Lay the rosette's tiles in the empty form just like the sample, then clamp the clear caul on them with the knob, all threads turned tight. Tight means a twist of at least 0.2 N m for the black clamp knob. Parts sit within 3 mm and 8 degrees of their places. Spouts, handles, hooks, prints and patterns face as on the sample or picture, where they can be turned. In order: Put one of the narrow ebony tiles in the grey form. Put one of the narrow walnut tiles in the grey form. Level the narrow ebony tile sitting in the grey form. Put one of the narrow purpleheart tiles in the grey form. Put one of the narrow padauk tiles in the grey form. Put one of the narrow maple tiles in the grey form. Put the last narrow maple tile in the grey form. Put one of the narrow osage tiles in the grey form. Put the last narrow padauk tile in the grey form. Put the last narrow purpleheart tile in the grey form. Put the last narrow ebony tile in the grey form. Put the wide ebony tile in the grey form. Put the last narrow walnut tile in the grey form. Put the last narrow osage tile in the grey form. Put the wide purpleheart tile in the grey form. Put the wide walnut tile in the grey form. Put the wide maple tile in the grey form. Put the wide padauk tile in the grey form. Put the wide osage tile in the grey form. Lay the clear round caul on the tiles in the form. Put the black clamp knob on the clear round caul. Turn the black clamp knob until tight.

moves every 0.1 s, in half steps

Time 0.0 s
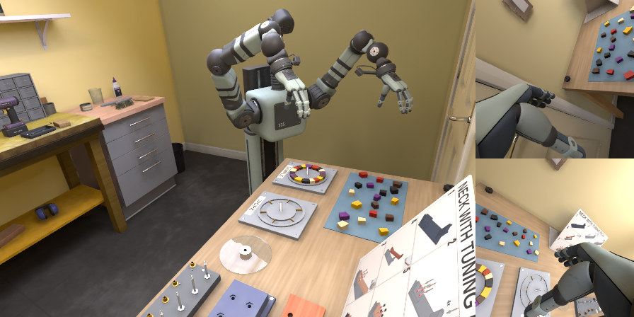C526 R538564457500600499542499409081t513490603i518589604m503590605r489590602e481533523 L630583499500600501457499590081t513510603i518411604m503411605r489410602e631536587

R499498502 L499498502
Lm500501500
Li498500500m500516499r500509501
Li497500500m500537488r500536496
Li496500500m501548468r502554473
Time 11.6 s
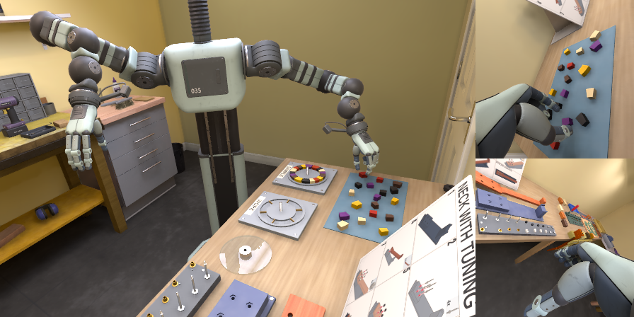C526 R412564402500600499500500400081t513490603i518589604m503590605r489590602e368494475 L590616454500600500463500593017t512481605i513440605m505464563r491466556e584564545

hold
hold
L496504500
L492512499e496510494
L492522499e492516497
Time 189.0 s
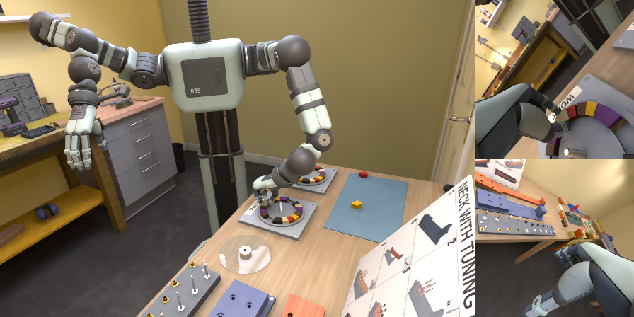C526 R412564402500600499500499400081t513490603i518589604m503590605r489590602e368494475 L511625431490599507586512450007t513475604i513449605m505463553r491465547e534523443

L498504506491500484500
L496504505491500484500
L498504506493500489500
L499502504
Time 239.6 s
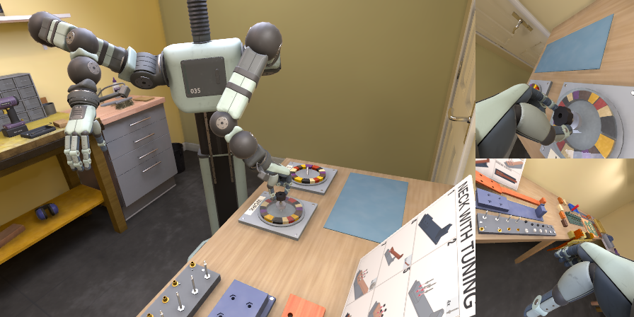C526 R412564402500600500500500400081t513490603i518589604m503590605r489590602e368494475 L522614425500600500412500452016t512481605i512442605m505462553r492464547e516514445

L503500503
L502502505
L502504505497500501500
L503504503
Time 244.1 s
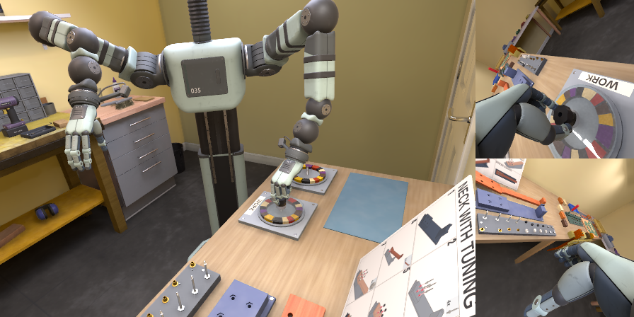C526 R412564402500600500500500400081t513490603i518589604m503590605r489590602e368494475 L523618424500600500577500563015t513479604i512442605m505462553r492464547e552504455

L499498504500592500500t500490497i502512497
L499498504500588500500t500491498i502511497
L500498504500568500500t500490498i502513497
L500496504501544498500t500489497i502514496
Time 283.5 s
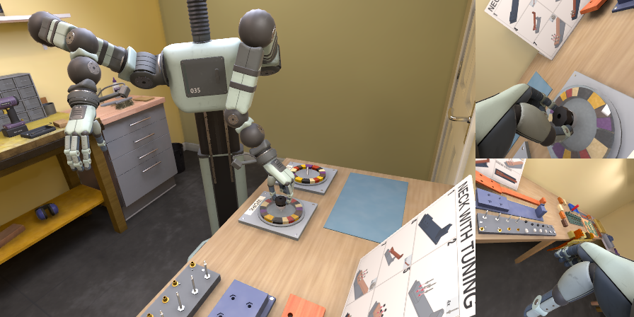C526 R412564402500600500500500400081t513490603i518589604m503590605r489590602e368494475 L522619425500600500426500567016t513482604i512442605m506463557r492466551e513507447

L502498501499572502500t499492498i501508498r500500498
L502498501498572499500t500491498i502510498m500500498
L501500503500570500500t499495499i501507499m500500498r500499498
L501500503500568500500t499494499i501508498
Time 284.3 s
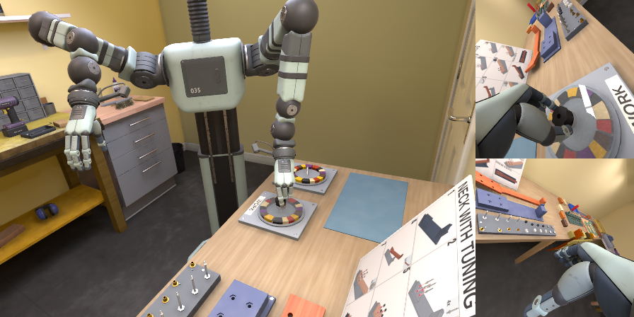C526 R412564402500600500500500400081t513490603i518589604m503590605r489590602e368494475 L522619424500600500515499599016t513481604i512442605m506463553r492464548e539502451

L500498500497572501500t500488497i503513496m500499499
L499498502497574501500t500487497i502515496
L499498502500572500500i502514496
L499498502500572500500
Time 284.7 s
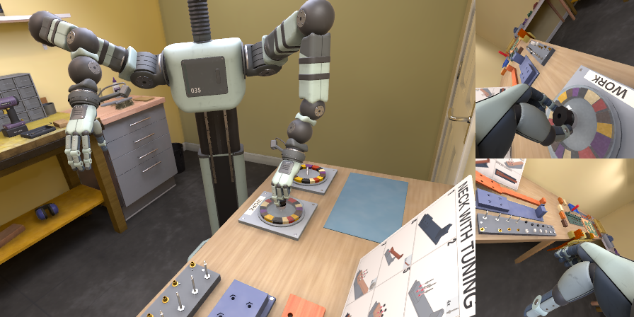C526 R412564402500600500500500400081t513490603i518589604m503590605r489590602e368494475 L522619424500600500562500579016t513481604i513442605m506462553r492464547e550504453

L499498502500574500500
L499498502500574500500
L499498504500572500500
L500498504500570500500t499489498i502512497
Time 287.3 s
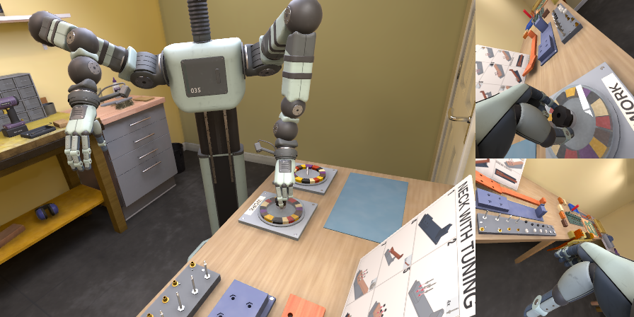C526 R412564402500600500500500400081t513490603i518589604m503590605r489590602e368494475 L522619425500600501509499600022t512485605i512436605m506463561r492466554e540502451

L500500504501436498500
L503498503501436498500m500500501
L504498501500432500500
L504498501498422499500
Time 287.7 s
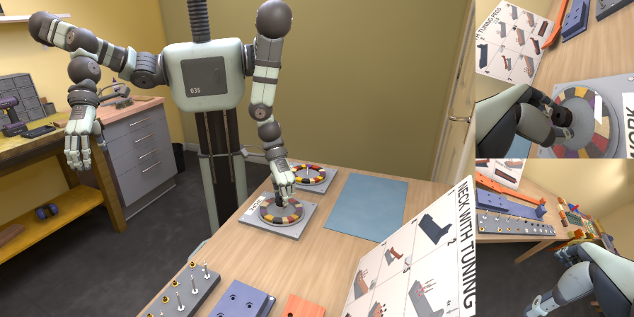C526 R412564402500600500500500400081t513490603i518589604m503590605r489590602e368494475 L522619425499600501463499593022t512485605i512436605m506463562r492466555e522503448

L503500503499412497500
L503498503501404498500
L501498503500398500500
L501498503500396500500
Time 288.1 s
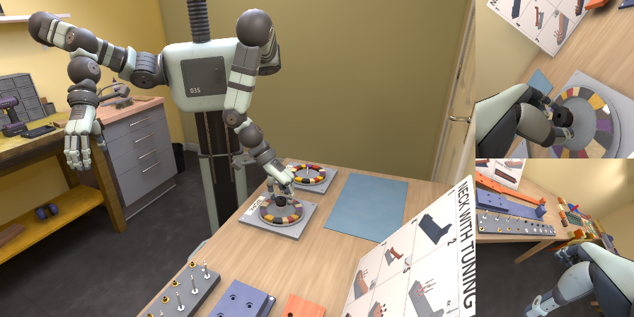C526 R412564402500600499500499400081t513490603i518589604m503590605r489590602e368494475 L522619425500600500413500549023t512485605i512436605m506463562r492466555e511507447

L503500503500396500500
L502500505500396500500
L500498504500400500500
L500498504502420501500
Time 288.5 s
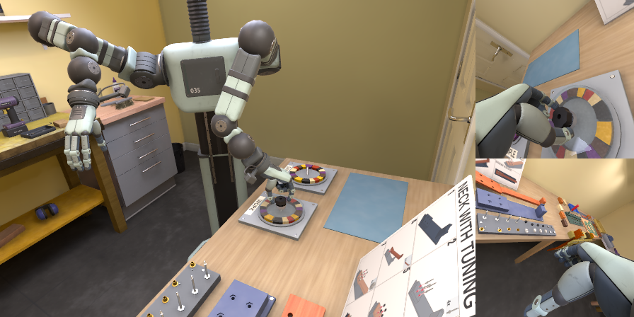C526 R412564402500600500500500400081t513490603i518589604m503590605r489590602e368494475 L522619425500600499403500476023t512485605i512436605m506463562r492466555e513514445

L500500504502446501500
L501500503500472500500
hold
L503498503
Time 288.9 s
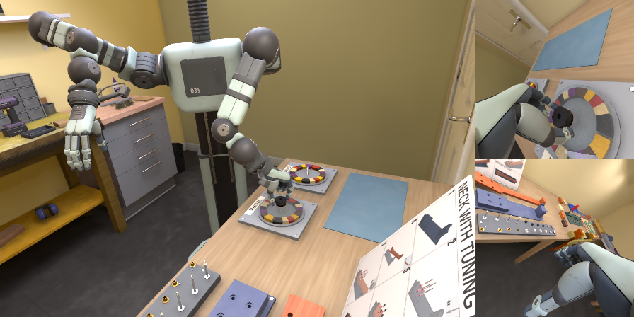C526 R412564402500600500500500400081t513490603i518589604m503590605r489590602e368494475 L522619425500600500413500451023t512485605i512436605m506463562r492466555e514517444

hold
Lt500499500i500501500
L503500503500504500500t500495500i500505500
L503500503500510500500
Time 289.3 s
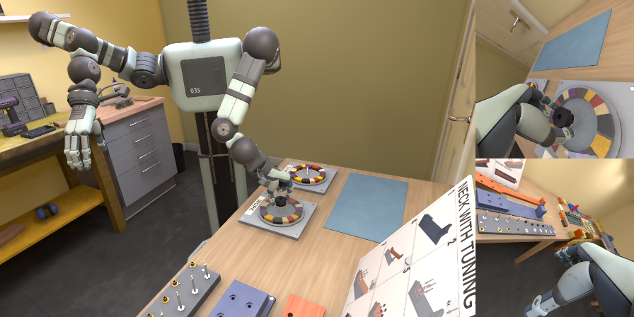C526 R412564402500600500500500400081t513490603i518589604m503590605r489590602e368494475 L522619425500600500412500453021t512484605i512437605m506463562r492466555e514516444

L501498503500512500500t500495500i500505500
L501498503500512500500t500501500i500505500
L503500503499516502500i500503500
L503500503499524502500t500494499i501505499m500500499
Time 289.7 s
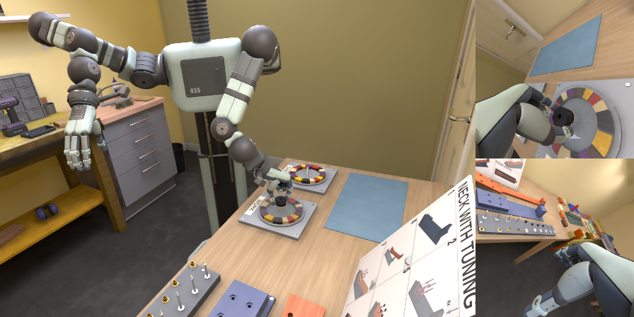C526 R412564402500600500500500400081t513490603i518589604m503590605r489590602e368494475 L522619425500600500408500462018t512483605i512442606m506463562r492466555e514515444

L502500501500540500500t501487497i502509497m500500497r500500498
L502498501500558500500t501482496i502513496
L504498501500566500500t501484496m500500497r500500497
L504498501498570499500t500489498i501510498m500500497
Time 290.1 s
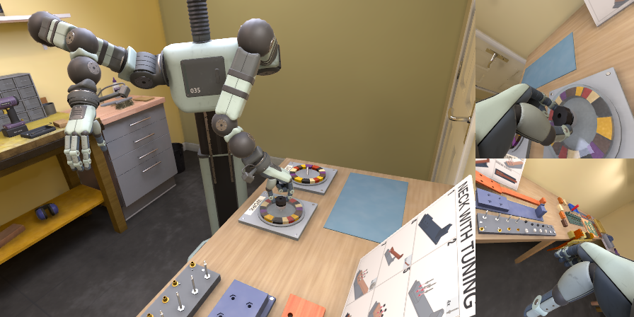C526 R412564402500600500500500400081t513490603i518589604m503590605r489590602e368494475 L522619425500600501400500498015t513481604i513442605m506463559r492466553e511511446

L504498501498570499500t500494499i501506499r500500498e495484507
L504498501500570500500m500500497r500500498
L504500501499570502500r500500498
L503498499497572501500m500500498r500500498
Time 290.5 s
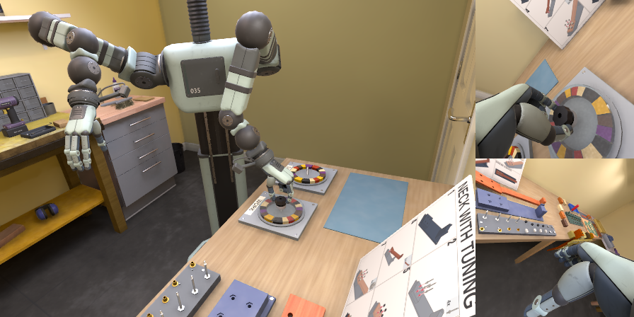C526 R412564402500600500500500400081t513490603i518589604m503590605r489590602e368494475 L522619425500600500413500548016t513481604i512442605m506463556r492466551e511507447

L501498498497572501500
L501500498500570500500t498492498i501508498m500499499r500499498
L500500500500570500500t498490498i502509498m500499498
L500500500499572502500t498492498i502508498
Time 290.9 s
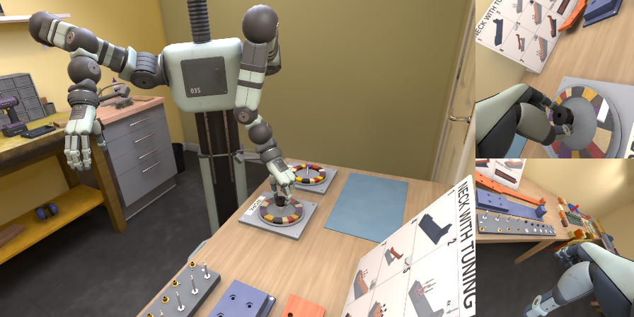C526 R412564402500600500500500400081t513490603i518589604m503590605r489590602e368494475 L523619425500600501448500586016t514480604i512442605m506463555r492465549e517504448

L500500500499570502500t498491498i502509498r500499499
L498498499499568502500t498490498i502511498r500499499e579486510
L500498500498556499500t498488497i502513497m500500499
L496498500498538499500t499488497i502514496r500499499
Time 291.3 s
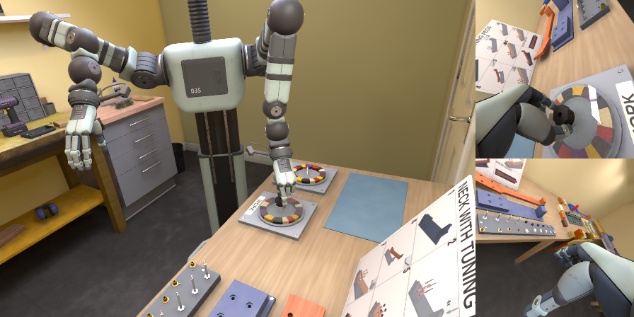C526 R412564402500600500500500400081t513490603i518589604m503590605r489590602e368494475 L523619425500600501488499599015t513480604i512442605m506462553r492464548e532501450

L496498500500526500500t498486497
L493498502499524502500
L493498502499524502500
L499498502500496500500
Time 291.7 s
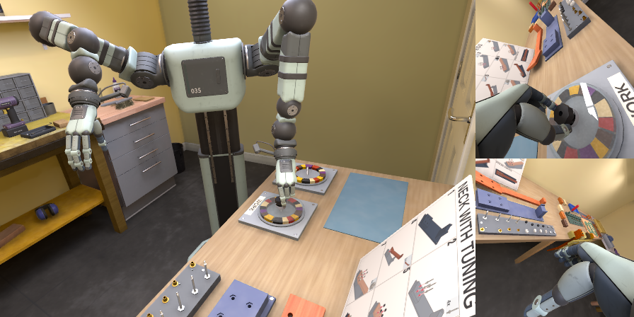C526 R412564402500600500500500400081t513490603i518589604m503590605r489590602e368494475 L524619424501600500509500600013t513479604i512443605m506462553r492463547e539502451

hold
L495498502
hold
hold
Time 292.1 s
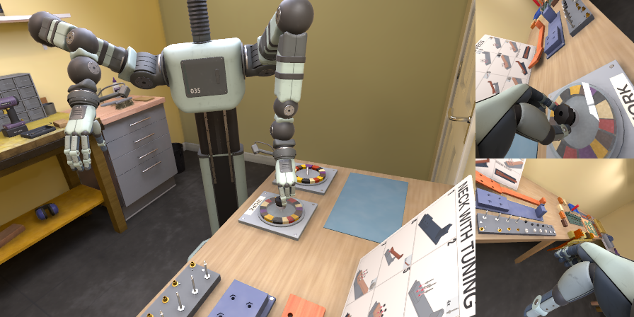C526 R412564402500600500500500400081t513490603i518589604m503590605r489590602e368494475 L524619424501600500503500600013t511479604i512444605m506462553r492463547e536502450

L497498503501514503500t502484495i503516495
L497498503501528503500t503472489i505528488m500500501r500501501
L497498503501534503500t505464482i507535481
L495498502499536502500i507535480
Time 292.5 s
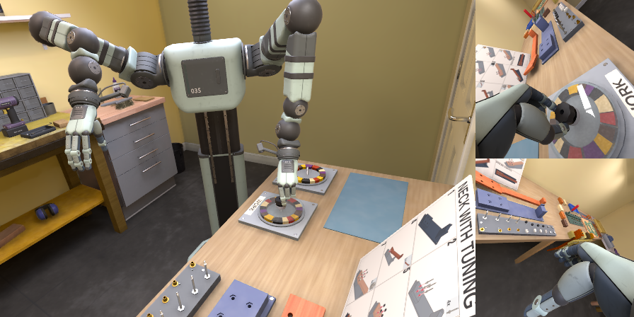C526 R412564402500600500500500400081t513490603i518589604m503590605r489590602e368494475 L525619424500600500518500598007t510474603i513446604m506462553r492464548e542502452

L490496505499538502500t507466483i507536479r500500499
L484496513501536503500i507530482m500500499
L484496520502524501500t507485492
L486496520t507484491i506529482
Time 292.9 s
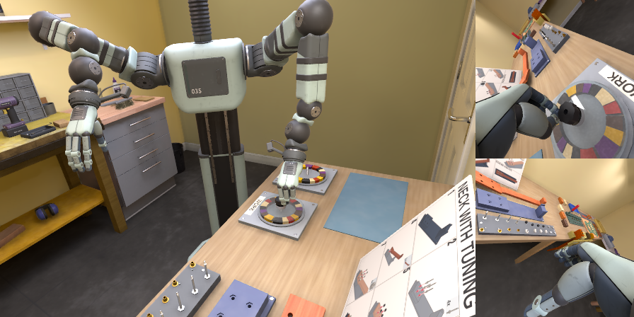C526 R413564401499600500500500400081t513490603i518589604m503590605r489590602e368494475 L525619422500600499538501592000t509455596i514454602m506462553r492464547e548503453

Lt508483490i507530480
Li507531480
L486498520
L484498522504506501500t506494497i504521488m500500502r500500502
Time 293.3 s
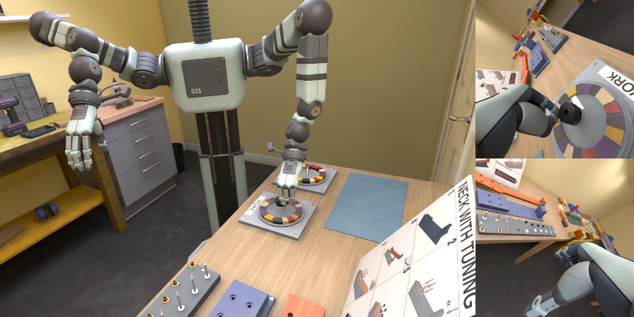C526 R413564401500600500500500400081t513490603i518589604m503590605r489590602e368494475 L525619422501600498540501592000t508454597i514455604m506462553r492464547e548503453

L479498522504512501500t505515505i500499499m500501506r500502505
L480500520506514502500t503530507i499482502m500500506r500501506
L482500521505512504500t503531507i499480502m499501507r500500506
L488502521504498501500t505536507i500480501r500501505
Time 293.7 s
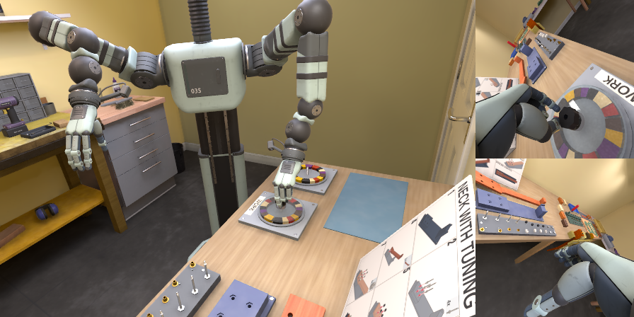C526 R412564402500600500500500400081t513490603i518589604m503590605r489590602e368494475 L523618422500600499546501589004t503467600i513438606m505463560r492465553e548503453

L494506521504480500500t508537505i500492500m500501504r500501503
L494504511502456501500t514526501i500499500m500500502
L500504504502438501500t504503500
L501502503502432501500t500493500
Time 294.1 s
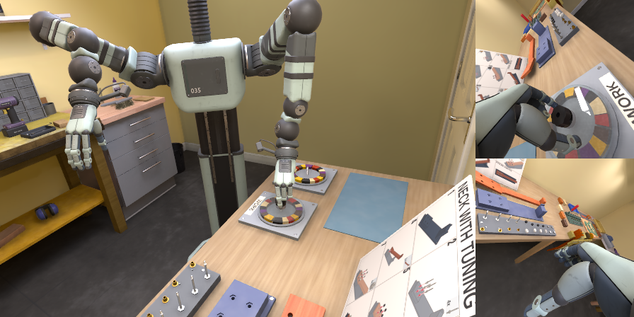C526 R412564402500600499500499400081t513490603i518589604m503590605r489590602e368494475 L522619425499600501513500599035t515497604i513434606m505464562r492466555e541502451

L500500500501436498500t498489501
L499498502501448498500
L500496504500462500500
L503498503500478500500
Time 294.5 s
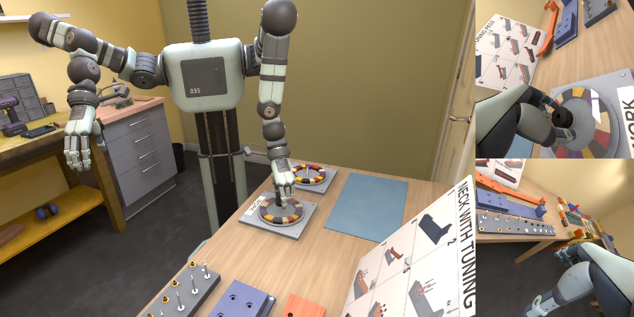C526 R412564402500600500500500400081t513490603i518589604m503590605r489590602e368494475 L522619425500600500480500598026t513488605i513434606m505464562r492466555e527502449

hold
L504500501
hold
Li500502500
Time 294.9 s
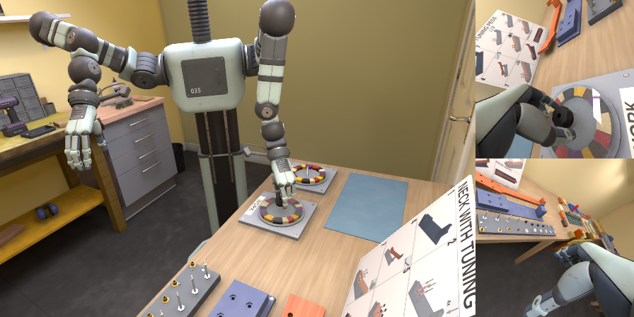C526 R412564402500600500500500400081t513490603i518589604m503590605r489590602e368494475 L523619425500600501478499598026t513488605i513434606m505464562r492466555e525502449

L501498503498504499500t500496500i500505500
L501498503498506499500t500495500i500506500
L501498503500508500500t499495499i499506499
L502500501500510500500t499494499i499506499
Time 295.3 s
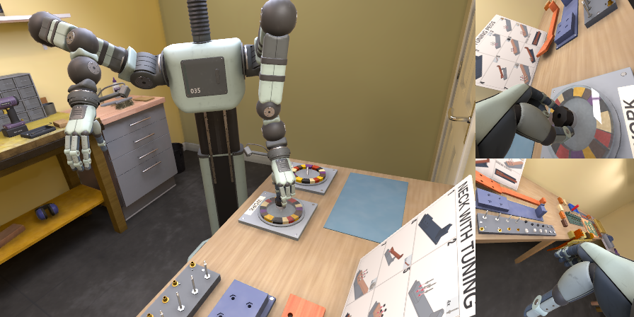C526 R412564402500600500500500400081t513490603i518589604m503590605r489590602e368494475 L522619425500600500482500598019t513484605i513439606m505464562r492466555e526502449

L501500503499518502500t500495500i500506500
L501500503499526502500t500501500i501500500
L503498503500530500500t501488497i502513497m500500499r500500499
L501498503500532500500t502473490i505527489m500500497r500500498
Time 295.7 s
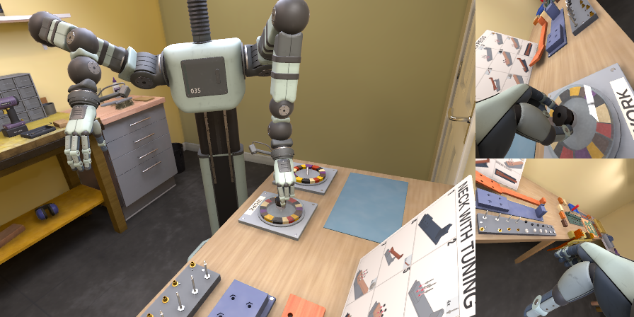C526 R412564402500600500500500400081t513490603i518589604m503590605r489590602e368494475 L523619425500600500501500600015t513480604i512441605m505464562r492466555e534501450

L499498502500534500500t504461481i507538479
L499498502500534500500t503468486i507533484m500500497r500500497
L499496502497532501500t502476492i505526490m500500497
L499496502497532501500t500485495i503518494r500500498
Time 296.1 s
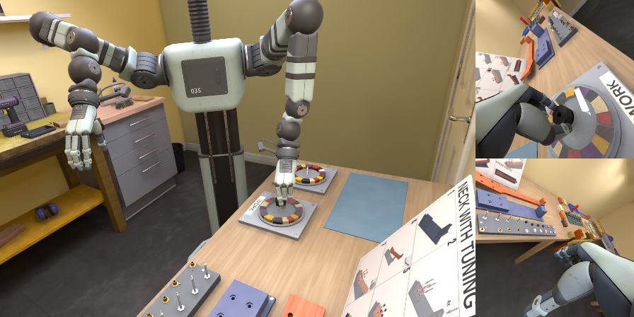C526 R412564402500600500500500400081t513490603i518589604m503590605r489590602e368494475 L523619425500600500525500597013t514479604i512442605m505463558r492466552e542502452

L499496502500522500500t500485496m500500497r500500498
Lr500500498
L499498504500502500500
Lm500500498r500500498
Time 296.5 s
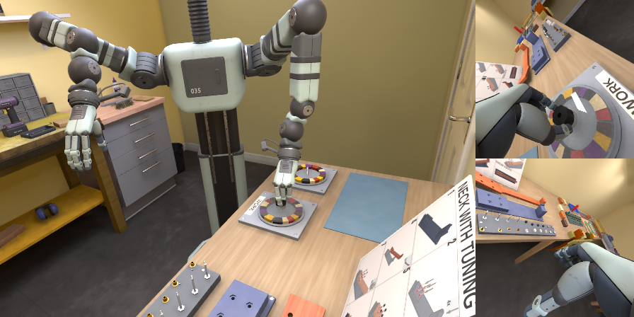C526 R412564402500600500500500400081t513490603i518589604m503590605r489590602e368494475 L523619424500600500532500595014t513480604i512442605m505463556r492466550e545503452

Lt500482495i503519494m500500498r500499498
Lt501476492i504524491
L499498504500512500500t502472489i505529488m500499498
L499498504500528500500t502471489i505529487r500499499
L500496504500538500500t503472489
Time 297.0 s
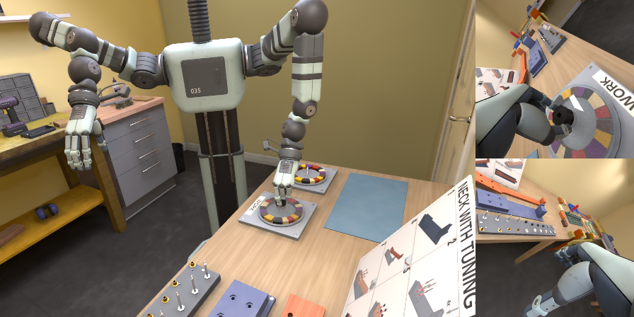C526 R412564402500600500500500400081t513490603i518589604m503590605r489590602e368494475 L523619424500600500540500591014t512479604i513442605m505463553r492465548e546503452

L500496504500540500500t504469487i505532485r500499499
L499498504500540500500t505466484i504536481r500499499
L500496506498538499500t506465483i505537480
L500496504498526499500
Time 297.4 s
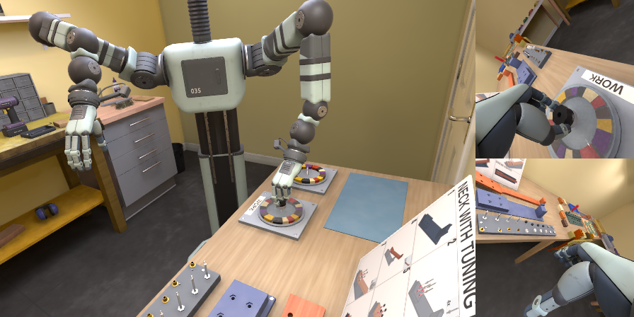C526 R412564402500600500500500400081t513490603i518589604m503590605r489590602e368494475 L523619424500600500565500576013t512478604i513442605m505462553r492464547e549504453

hold
hold
L499498504500506500500t504470487i506533484
L497498503t501486496i502515496
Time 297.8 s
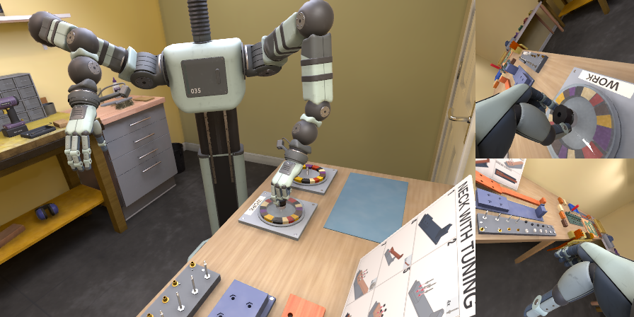C526 R412564402500600500500500400081t513490603i518589604m503590605r489590602e368494475 L523619424500600500569500572013t513478604i512442605m505462553r492464547e549505453

L497498503502490501500t499500500i500499500
L499498504502468501500t499500500
L499498504500440500500t500500499
L499498502500418500500t501500500i501500500
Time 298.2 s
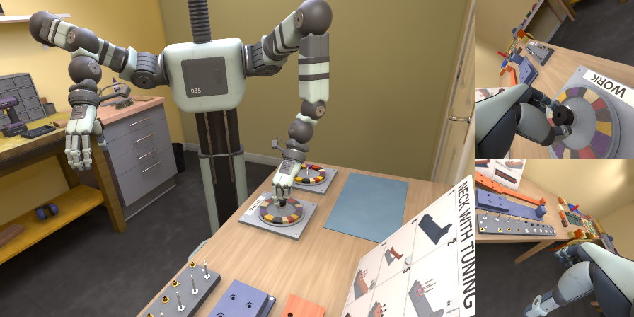C526 R412564402500600499500499400081t513490603i518589604m503590605r489590602e368494475 L522619424500600501552500586017t511481604i512439605m505462553r492464547e547504453

L501500503500418500500t502501500i501499500
L500500504500428500500t502506500i500495500m500500502r500501502
L500500504500434500500t502506500i500494500m500500505r500501504
L501498503500436500500t500504500m500500506r500501504
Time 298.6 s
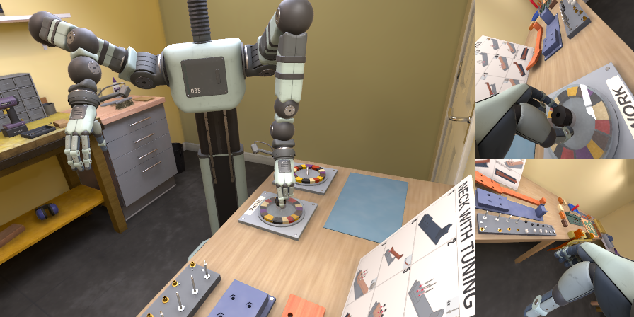C526 R412564402500600500500500400081t513490603i518589604m503590605r489590602e368494475 L522619425499600501499499600023t513485604i513436605m505463554r492465548e534502450

L501498503501436498500i500499500m500500505r500501505
L501498503501434498500i500502500m500500504r500501504
L504498501500424500500t500499500m500501504r500501504
L504498501500410500500
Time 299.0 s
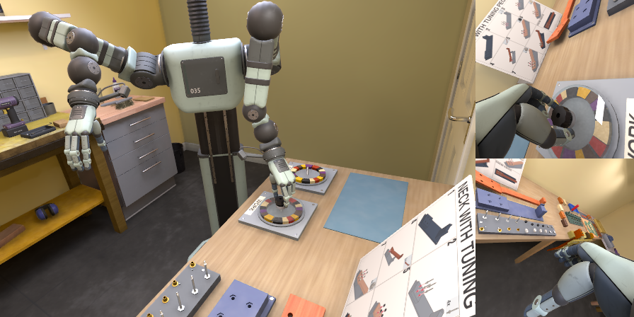C526 R412564402500600500500500400081t513490603i518589604m503590605r489590602e368494475 L522619425499600501452499588024t513486604i513435605m505463560r492466554e516503448

L503498503501400498500
L503498503501396498500r500500501
L501498503498396499500
L500500504500398500500
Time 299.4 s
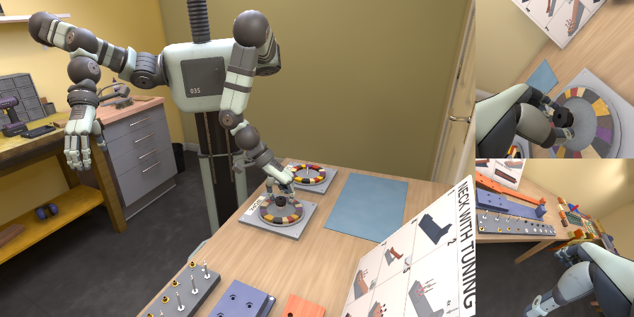C526 R412564402500600499500499400081t513490603i518589604m503590605r489590602e368494475 L522619425500600500406500533023t513485604i513436605m505464562r492466555e509508448

L500500504502400501500
L502500505502402501500
L502498505500418500500
L500498504500442500500
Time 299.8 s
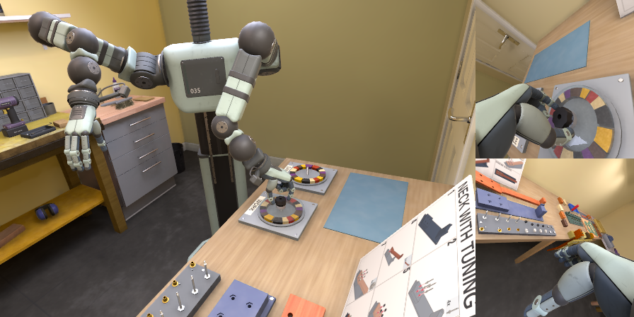C526 R412564402500600500500500400081t513490603i518589604m503590605r489590602e368494475 L522619425500600500406500465023t513485604i513436605m505464562r492466556e513514445

L501498503502466501500
hold
hold
hold
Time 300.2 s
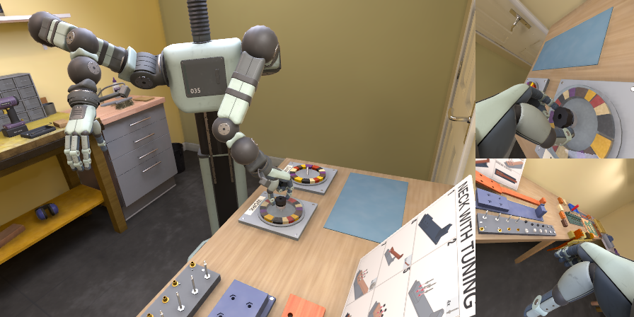C526 R412564402500600499500499400081t513490603i518589604m503590605r489590602e368494475 L522619425500600500413500451023t513485604i513436605m505464562r492466556e514516444

L501500503498506499500t500497500i500504500
L501500503498510499500t500496500i500505500
L501500503500512500500i500505500
L504500501500514500500t500496500i500505500
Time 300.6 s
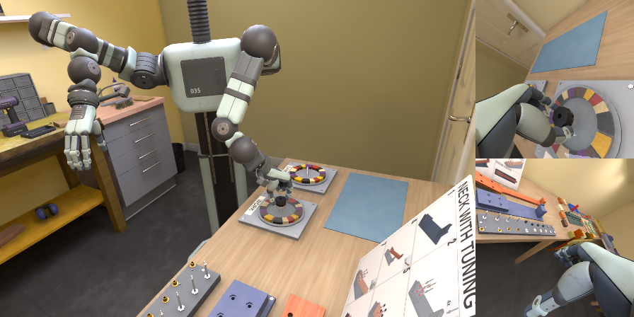C526 R412564402500600500500500400081t513490603i518589604m503590605r489590602e368494475 L522619425500600500410500456018t513483604i513440605m505464562r492466556e513515445

L504500501500520500500t500501500i500505500
L503500503500528500500i500501500
L503500503500542500500t500495500i501505499r500500499
L502500501500558500500t500489498i501510497m500500498r500500497
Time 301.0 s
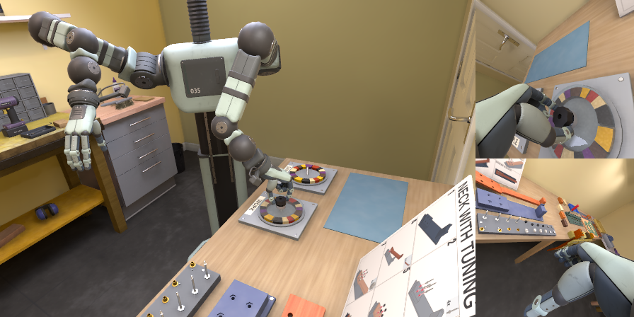C526 R412564402500600500500500400081t513490603i518589604m503590605r489590602e368494475 L522619425500600500403500476018t513483604i513442605m505464562r492466555e511513446

L502498501500568500500t501485497i502514496m500500497
L503498503497570501500t500489498i502511497
L504498501497570501500t498491498i501510497m500500497r500500498
L502498501500568500500t497490498i502511497m500500497r500500498e502486505
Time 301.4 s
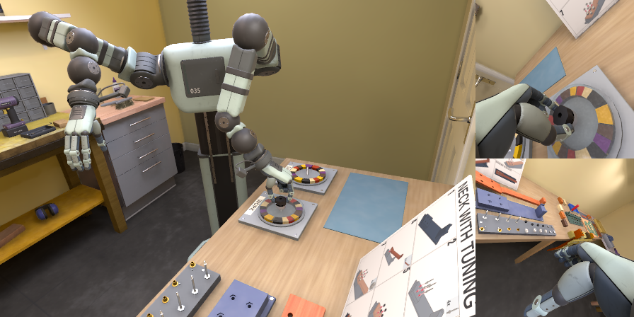C526 R412564402500600500500500400081t513490603i518589604m503590605r489590602e368494475 L522619426500600500404500526015t515481604i512443605m505464559r492466552e509508448

L501498498500552500500t497489498i502512497r500500498
L501498496497534501500t497488497i503513496m500500497r500500498
L500498496497526501500r500500498
L498498495497524501500m500500498r500500498
